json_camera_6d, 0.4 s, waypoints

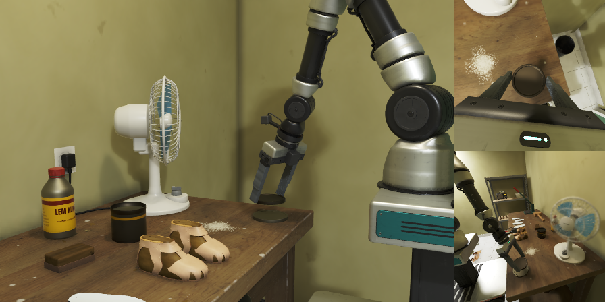R 115 122 1313, -26 86 44, 76 -9 64, 93. Camera 1256, 0 -99 -14
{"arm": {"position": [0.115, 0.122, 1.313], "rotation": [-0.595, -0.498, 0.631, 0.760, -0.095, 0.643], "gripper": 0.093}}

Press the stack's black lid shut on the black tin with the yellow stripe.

{"arm": {"position": [0.109, 0.098, 1.307], "rotation": [-0.596, -0.497, 0.630, 0.760, -0.097, 0.643], "gripper": 0.078}}
